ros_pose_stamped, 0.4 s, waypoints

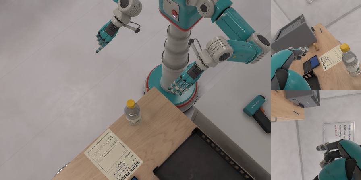R 420 -1 353, 37 -38 -85, 91 34 24, 47, tips 10 -8 81, 10 69 82, 4 28 50, -7 26 44, -14 26 40. L 325 269 340, 15 -37 -92, -98 -16 -9, 63, tips 10 25 69, 14 -87 72, 3 -88 71, -8 -88 68, -21 -83 54. Camera 651 484 1155, -22 -32 -92, -73 68 -7
right_pose: {position: {x: 0.4197, y: -0.0014, z: 0.3534}, orientation: {x: 0.571, y: 0.774, z: -0.047, w: 0.271}}
right_gripper: {position: 0.0466}
right_thumb: {thumb_x: 0.0100, thumb_y: -0.0078, thumb_z: 0.0812}
right_index: {index_x: 0.0103, index_y: 0.0692, index_z: 0.0819}
right_middle: {middle_x: 0.0043, middle_y: 0.0283, middle_z: 0.0495}
right_ring: {ring_x: -0.0067, ring_y: 0.0259, ring_z: 0.0444}
right_little: {little_x: -0.0142, little_y: 0.0255, little_z: 0.0396}
left_pose: {position: {x: 0.3252, y: 0.2688, z: 0.3399}, orientation: {x: 0.739, y: -0.641, z: 0.183, w: 0.094}}
left_gripper: {position: 0.0634}
left_thumb: {thumb_x: 0.0098, thumb_y: 0.0245, thumb_z: 0.0693}
left_index: {index_x: 0.0138, index_y: -0.0872, index_z: 0.0718}
left_middle: {middle_x: 0.0025, middle_y: -0.0879, middle_z: 0.0712}
left_ring: {ring_x: -0.0084, ring_y: -0.0881, ring_z: 0.0681}
left_little: {little_x: -0.0205, little_y: -0.0832, little_z: 0.0538}

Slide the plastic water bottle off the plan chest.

right_pose: {position: {x: 0.4088, y: -0.0013, z: 0.3181}, orientation: {x: 0.402, y: 0.793, z: -0.076, w: 0.451}}
right_gripper: {position: 0.0468}
right_thumb: {thumb_x: 0.0098, thumb_y: -0.0076, thumb_z: 0.0813}
right_index: {index_x: 0.0109, index_y: 0.0694, index_z: 0.0821}
right_middle: {middle_x: 0.0035, middle_y: 0.0283, middle_z: 0.0500}
right_ring: {ring_x: -0.0068, ring_y: 0.0259, ring_z: 0.0442}
right_little: {little_x: -0.0142, little_y: 0.0256, little_z: 0.0399}
left_pose: {position: {x: 0.3624, y: 0.2582, z: 0.2885}, orientation: {x: 0.739, y: -0.573, z: 0.315, w: 0.161}}
left_thumb: {thumb_x: 0.0095, thumb_y: 0.0247, thumb_z: 0.0698}
left_index: {index_x: 0.0140, index_y: -0.0893, index_z: 0.0687}
left_middle: {middle_x: 0.0026, middle_y: -0.0878, middle_z: 0.0713}
left_ring: {ring_x: -0.0083, ring_y: -0.0882, ring_z: 0.0680}
left_little: {little_x: -0.0203, little_y: -0.0835, little_z: 0.0536}
